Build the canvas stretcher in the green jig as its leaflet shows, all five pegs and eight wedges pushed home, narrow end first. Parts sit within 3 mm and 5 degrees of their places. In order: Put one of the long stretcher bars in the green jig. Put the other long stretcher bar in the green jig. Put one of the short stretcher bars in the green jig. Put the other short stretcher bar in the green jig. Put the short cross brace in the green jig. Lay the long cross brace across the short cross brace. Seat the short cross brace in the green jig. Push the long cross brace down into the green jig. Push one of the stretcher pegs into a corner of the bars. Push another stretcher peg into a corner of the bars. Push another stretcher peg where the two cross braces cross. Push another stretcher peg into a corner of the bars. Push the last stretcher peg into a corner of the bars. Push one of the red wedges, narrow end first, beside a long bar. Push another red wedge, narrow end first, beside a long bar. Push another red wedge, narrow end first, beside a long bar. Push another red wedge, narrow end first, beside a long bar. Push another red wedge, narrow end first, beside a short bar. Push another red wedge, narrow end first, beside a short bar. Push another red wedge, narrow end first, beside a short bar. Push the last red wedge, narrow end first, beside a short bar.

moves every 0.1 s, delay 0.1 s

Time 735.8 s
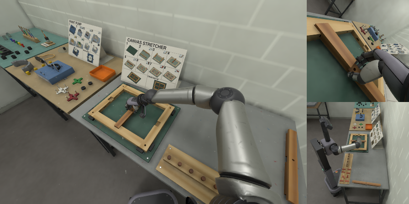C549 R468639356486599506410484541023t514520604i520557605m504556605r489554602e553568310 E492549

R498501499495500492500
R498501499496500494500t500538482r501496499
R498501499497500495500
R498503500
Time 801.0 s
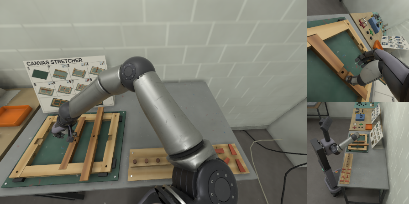C548 R402627315499600507400499493044t513511605i518568605m503568605r489568603e489545316 E457548

R532493512497498500500e535501519
R546493517496498499500e549503524
R553493520495498499500e558507526
R553493520496498499500e559509522
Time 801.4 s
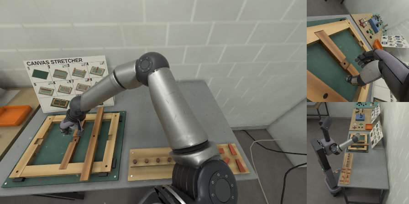C548 R412625319499600504400499492044t513511605i518568605m503568605r489568603e498545320 E457548

R543495515496498499500
R531496510
R517497505
R508498502
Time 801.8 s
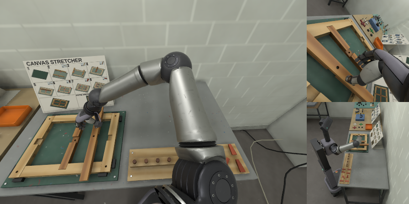C548 R425623324499600500401499490044t513511605i518568605m503568605r489568603e516548326 E457548

hold
hold
hold
R500508499
R500516499
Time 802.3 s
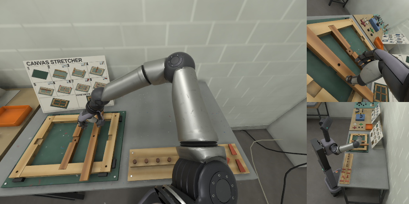C548 R426623324500600500401500490044t513511605i518568605m503568605r489568603e517548327 E457548

R500525499
R501530500500499499500
R500528499
R500524499
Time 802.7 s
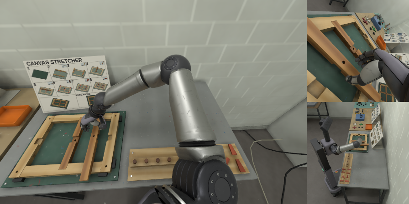C548 R427632324500600500401500489044t513511605i518568605m503568605r489568603e514551328 E457548

R500515499
hold
hold
hold
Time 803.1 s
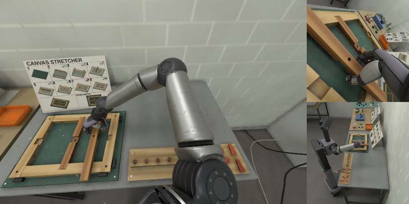C548 R427636324501600500401500489044t513511605i518568605m503568605r489568603e512552328 E457548

hold
Rt500504500i500496500m500496500r500495500
Rt500505500i500495500m500495500
Ri500495500m500495500r500495499
Rt500504500i500495500m500495500r500494499
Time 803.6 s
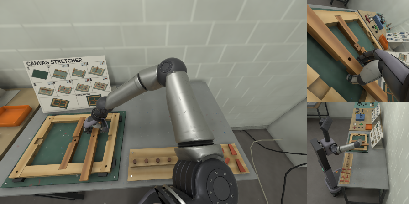C548 R427636324501600500401501489036t513515605i518564605m503563605r489563602e512552328 E457548

Rt500504500i500495500m500495500r500494500
Rt500504500i500495500m500495500
Rt500504500i500495500m500495500r500495500
Rt499500500i500495500m500495500r500500499
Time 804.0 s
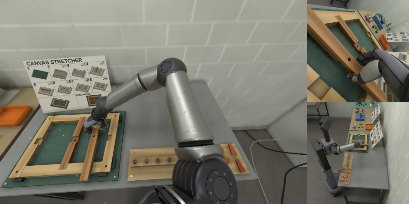C548 R427636324501600500401500489028t513518605i518559605m503559605r489558602e512552328 E457548

Rt500501500i500499500m500499500r500499500
Rt501517496i500493498m500497499r500498500
Rt503532489i499486495m500493497r500497499
Rt505540481i499479492m500489495r500494498
Rt504538482
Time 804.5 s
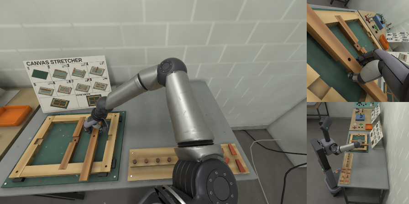C548 R427636324501600500401501489024t513520604i517557605m503557605r489557602e512552328 E457548

Rt504538481i500477491m501487495
Rt503538482r501495499
R500498499
R500495499t502538481
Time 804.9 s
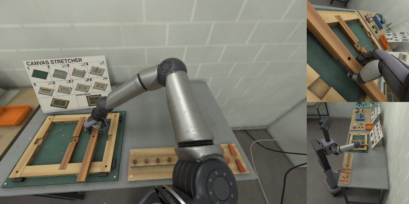C548 R427636324500600500401500489023t515521605i521557605m504557605r489556602e512553328 E457548

R500490499
R499481499
R499475498
R499472498
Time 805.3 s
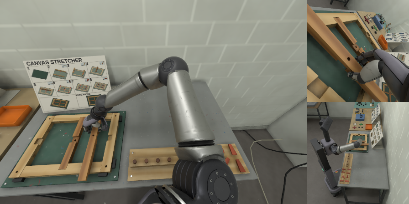C548 R427632324500600500401500489023t515520605i521557605m504557605r490556602e513551328 E457548

R500474498
R500481499
hold
hold
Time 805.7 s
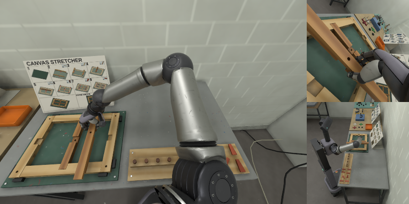C548 R427625324500600500401500489023t515520605i521557605m504557605r490556602e516548327 E457548

hold
hold
Re502504502
Re504507503
Re506512505
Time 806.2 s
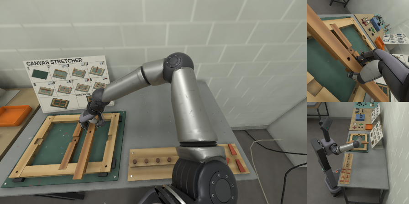C548 R427625324501600500401501489023t515520605i521557605m504557605r490556602e516548327 E457548

R500499499500501500500e506512505
R499499499500502499500e502505502
R498498498500505498500i496476490r501494498e495495498
R495498496500509496500
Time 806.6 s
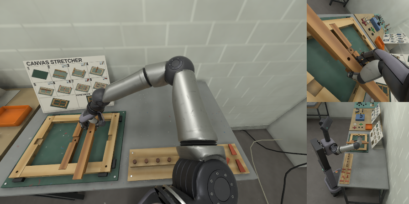C548 R427625324501600500401501490023t515520605i521557605m504557605r490556602e517551328 E457548

R493498496501515494500
R491499495500521492500
R489499496500525491500
R488498495500528492500t508541480i490479490r500494498
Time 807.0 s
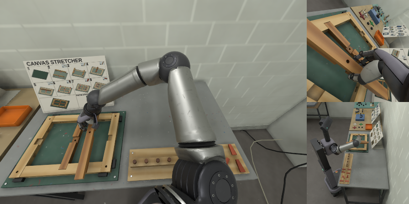C548 R425625323508600499401508507023t510518604i527552604m504556605r491558602e509543323 E457548

R488498496500529493500
R488498495500530495500
R488499495500531497500t508540480i501480492m501489496e469483474
R488499495500531499500i504480493m501490496r500499500
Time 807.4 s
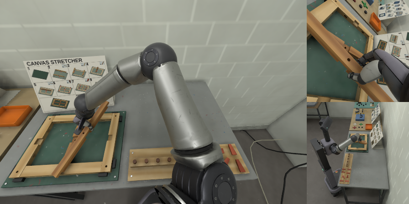C548 R421625322515599495408515537023t514520604i513556605m503555605r491553601e498536315 E457548

R489499495501531501500
R489498494502531502500t501538481i501476491
R489498494503531503500
R489498494505530504500
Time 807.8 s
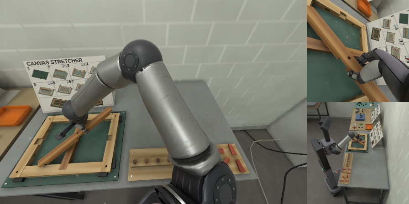C548 R418625321512599491426515566023t517521604i516558605m504556605r491554601e489532306 E457548

R490499494506530504500e473494467
R490499494508529505500e473497467
R490499493510529505500t500538482m500488495r500498500e474502471
R490499493512528505500e474506471
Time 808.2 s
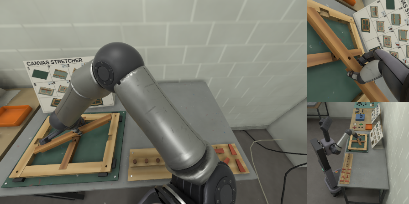C548 R414625319505600495451507587023t516521604i515558605m504556605r491554601e480531296 E457548

R490499493512527505500e474509472
R491499493512525504500e476513477
R492501494512522503500e479516486
R494508495510516502500e483520496
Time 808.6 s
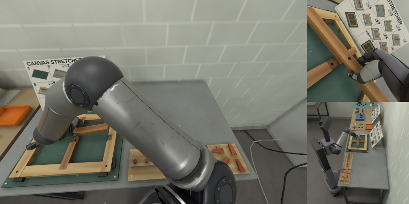C548 R411625318501600507478493597023t515521604i515558605m503556605r490554601e473534289 E457548

R496516496507511501500t500538481r500497500e486523504
R498520498e490524511
R499520498e494521513
R500514499t500538482i502475490r500496499e496515510
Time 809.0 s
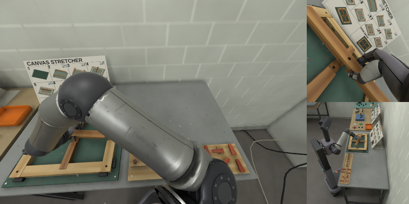C548 R410629317501599514490486598023t514521604i515558605m503556605r490554602e470539290 E457548

Re499508507
hold
Rr500493498
hold
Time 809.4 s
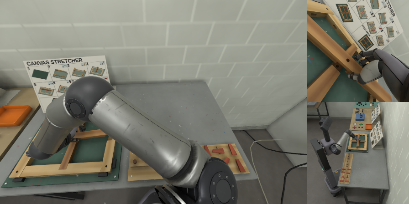C548 R410633317501599515491485599023t512519605i527555605m504556605r490556603e469543292 E457548

Rt504540481i489477490m501489496
R500499499500500501500
R501499499498500503500
R501499499496500505500t505540481i491476489r501493498
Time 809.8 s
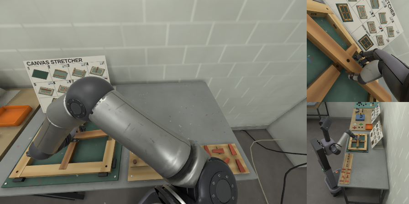C548 R409633317501599515491486599023t511519605i526555605m505556605r490556603e469543292 E457548

R501498500495500506500
R501498500494501507500t507540481
R501498501494501507500i498479491
R501499501494502507500
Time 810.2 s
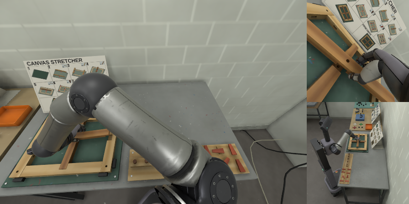C548 R409633317494599509492490599024t511519605i516555605m505556605r490556603e471541295 E457548

R499500504494501505500t508541480i501480492
R498500508495501503500t508540480i503482493
R496501511496501501500
R495501512496501500500
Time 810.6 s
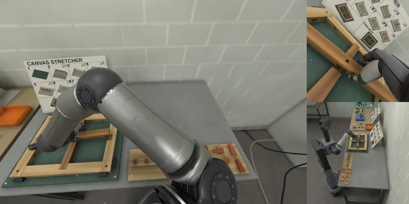C548 R409633319490599503493496600024t511519605i514555605m504556605r490556603e473542298 E457548

R495501512496501499500
R495501510496501499500i502480492
R495503507
R495506503
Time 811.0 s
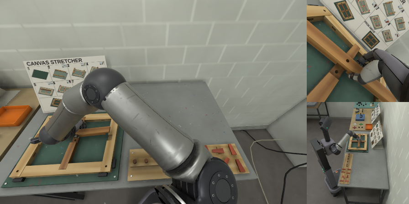C548 R408633322491600499494501600024t511519604i515555605m505556605r490556603e473544300 E457548

R496507500
R496505499
R496503499500500501500t510540480m499489495r500492497
hold
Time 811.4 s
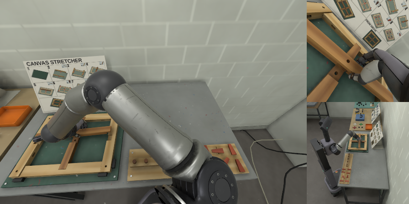C548 R407635323491600498494502600024t510519604i515555605m505556605r490557603e472545301 E457548

R496501498
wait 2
R497500498
R499499498
R500499499500500500500t511540481
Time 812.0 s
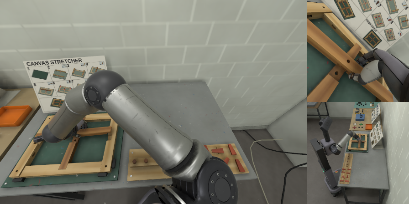C548 R407636323490600498494502600024t510519604i515555605m503556605r490557603e472545301 E457548

R501499499
R502498498502500500500
R502497497503501499500
R501496495504502499500
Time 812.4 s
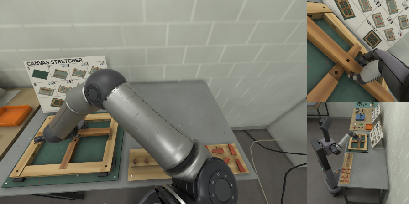C548 R408635323490599498493501600024t513519605i515555605m504556605r490555602e473544301 E457548

R501495494505502499500
R501497493506502499500i502477492r500496499
R501498491507502499500t499537481i502476491
R501498490508502500500e492500488
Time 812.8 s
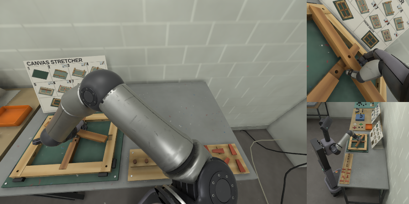C548 R409634322491600504495496600022t523522604i518558605m503555604r490551601e472543297 E457548

R501498490508501500500t495536481i498474489e492500488
R501498489509501500500e493501490
R500498490508501500500t493537481e493503491
R499499491506500500500e495503494
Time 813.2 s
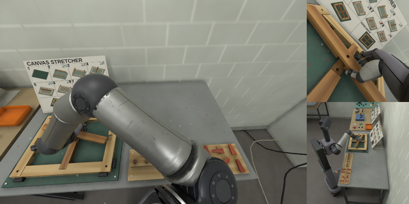C548 R409634319492599513498487599023t519519604i528556605m503554604r490552601e469544294 E457548

Ri489477491m501492498
hold
hold
Rt503541481
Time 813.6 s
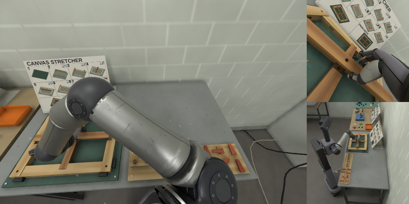C548 R409634318492598517498483598023t514518605i528554605m504555605r489555602e468544293 E457548

hold
Rt504539483m500491497
R500499499t504535486i489481492m500492497
R500500500499500500500t504532488i489482492m500494498r501494498
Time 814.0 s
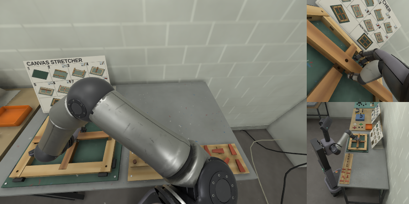C548 R409634318492598517498483598024t513518605i525554605m504555605r489556602e468544293 E457548

R501500501t504530490i492484494
R502500501498501501500t504528491i498487496m500495498r501496499
Rt502527491i500488496r500498499
Rt502526491i500488496
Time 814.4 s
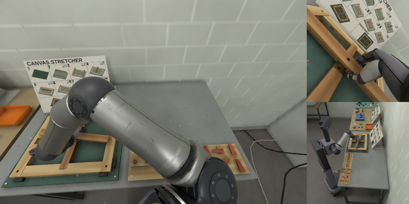C548 R409634318492598516498484599024t515519605i516556605m504555605r490553602e469544293 E457548

Rt501525492
Rt500524493
hold
Rt500523493r500498500
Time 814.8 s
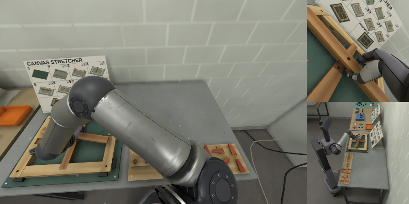C548 R410634318491598515498485599024t515520605i516557605m504556605r490554601e469544294 E457548

hold
Rt499523493
hold
hold
R500499499500497500500
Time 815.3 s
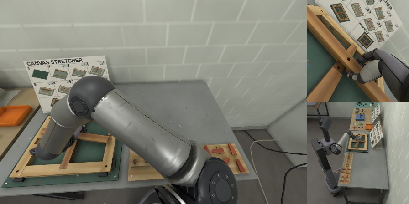C548 R410634318491598515499485599024t514520605i516557605m504556605r490554602e469544294 E457548

R501499500500494500500
R501499500500491500500
R501498501500489500500
R501498500500488500500
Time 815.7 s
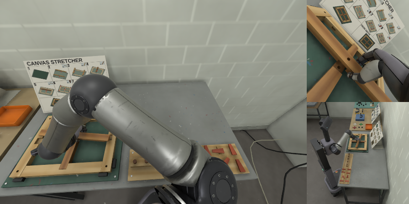C548 R410635318490598514491485598024t514519605i516557605m504556605r490554602e470542294 E457548

R500498500500488500500t498523492r501497499
R501499500500489500500
R500499500500490500500
hold
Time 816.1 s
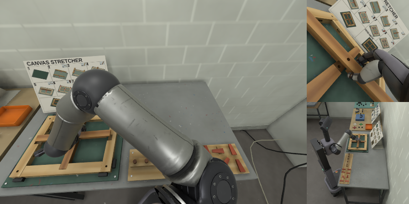C548 R410634319489598513478485596024t513519605i516557605m504556605r490554602e472540295 E457548

hold
hold
hold
R500499498499501501500
R500500497498501501500
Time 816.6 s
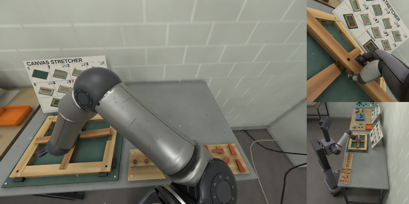C548 R409634319488599512476485596024t513519604i516557605m504556605r490554602e472540295 E457548

R500501497497501501500
R499501497498501501500
R499501498
R499501498499501501500
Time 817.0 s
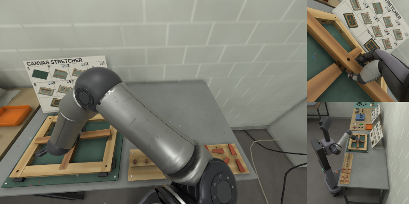C548 R409635318487599510477487596024t513519604i516557605m504556605r490554602e472540296 E457548

R499501498
R499502499499500501500
R500502499
R501501499500500502500
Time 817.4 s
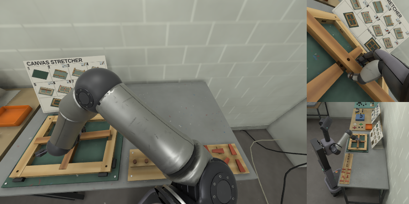C548 R409636318487599509478488597024t513519604i516557605m504556605r490554602e472541296 E457548

R501502499
R501502498500500502500
hold
hold
